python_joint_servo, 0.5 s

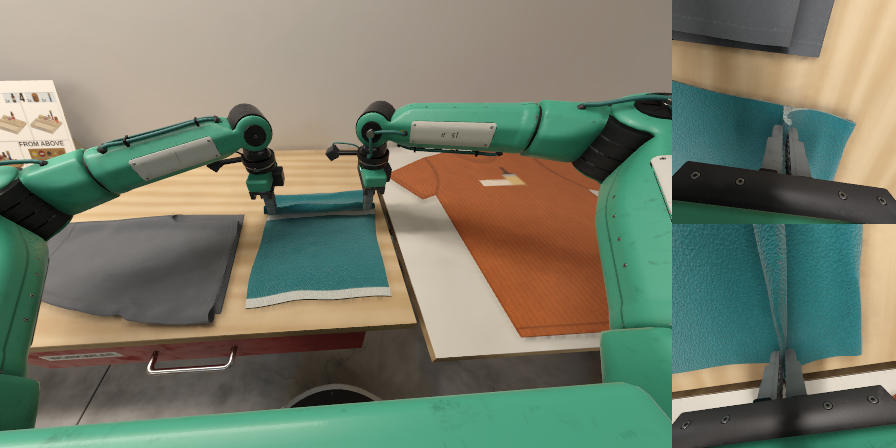R joints 106 31 -103 99 -78 84 -25, 587 -116 198, 0 -1 -100, 100 1 0, 5. L joints 92 35 -84 100 92 -96 -25, 587 134 199, 1 0 -100, 100 -1 1, 5. Torso joints 445. Base. Camera 136 -5 587, 70 -4 -71, -6 -100 0
right.servo_j([1.845, 0.546, -1.795, 1.723, -1.358, 1.462, -0.442])
right.gripper.move(0.005)
left.servo_j([1.605, 0.605, -1.474, 1.748, 1.605, -1.673, -0.432])
left.gripper.move(0.005)
torso.move(0.445)
base.move(0.000, 0.000, 0.000)

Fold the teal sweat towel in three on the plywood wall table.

right.servo_j([1.823, 0.575, -1.812, 1.828, -1.396, 1.425, -0.367])
left.servo_j([1.569, 0.639, -1.489, 1.853, 1.580, -1.643, -0.364])
left.gripper.move(0.020)
torso.move(0.444)
